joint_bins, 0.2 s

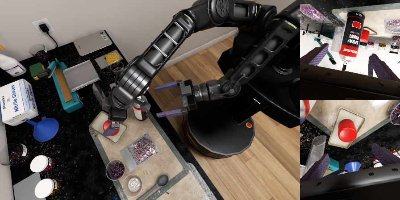R joints 1 63 24 46 -66 62 54, 791 -187 143, 45 -22 -87, 43 90 0, 110. L joints -82 68 -53 120 -3 -41 38, 579 -146 139, 81 -45 -37, 49 87 0, 110. Torso joints 541. Camera 751 80 672, -24 -42 -88, -86 51 -1

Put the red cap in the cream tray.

done
